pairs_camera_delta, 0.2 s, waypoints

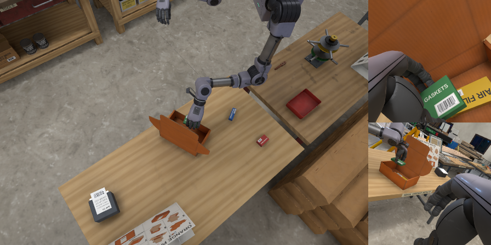R -98 -630 1477, 11 66 74, -21 75 -63, 46, tips 15 16 124, 23 77 126, 5 77 125, -14 77 122, -35 78 110. L 41 -8 1377, -4 43 90, 36 -84 41, 50, tips 15 -12 124, 23 -77 126, 5 -77 125, -14 -77 121, -33 -72 109. Base. Camera 2190, 5 -43 -90

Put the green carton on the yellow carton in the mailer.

R: position x=+0 y=+0 z=+0 rotation rx=-0.1 ry=+0.0 rz=+0.0 grip=+1 thumb thumb_x=+0 thumb_y=+0 thumb_z=+0 index index_x=+0 index_y=+0 index_z=+0 middle middle_x=+0 middle_y=+0 middle_z=+0 ring ring_x=+0 ring_y=+1 ring_z=+0 little little_x=+0 little_y=+0 little_z=+0 | L: position x=-43 y=+19 z=+14 rotation rx=-0.7 ry=+2.7 rz=+7.0 grip=-15 thumb thumb_x=+1 thumb_y=-18 thumb_z=-2 index index_x=-1 index_y=+10 index_z=-1 middle middle_x=+0 middle_y=+6 middle_z=-1 ring ring_x=+0 ring_y=+2 ring_z=+0 little little_x=+0 little_y=+0 little_z=+0 | base forward=+0 left=+0 turn_left=+0.0
